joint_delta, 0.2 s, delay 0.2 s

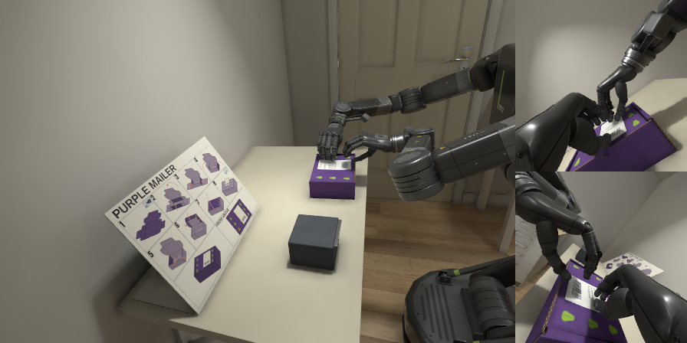R joints 61 32 -59 72 123 -55 -71, 550 -44 905, 6 53 -84, 11 84 54, 2, tips 15 39 124, 21 56 125, 4 55 126, -12 56 122, -28 58 110. L joints 70 14 -101 113 -18 -101 97, 484 -30 920, 71 -1 -70, -70 1 -71, 22, tips 14 -27 124, 21 -64 125, 4 -64 126, -12 -64 121, -28 -67 109. Torso joints 274. Base. Camera 409 942 1382, 37 -81 -45, -93 -34 -14

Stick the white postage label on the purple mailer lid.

R496499498494498499494521t496480503i500500500m500500500r500500500l500500500 L494493501530494465486498t501497500i500500500m500500500r500500500l500500500 B500500500
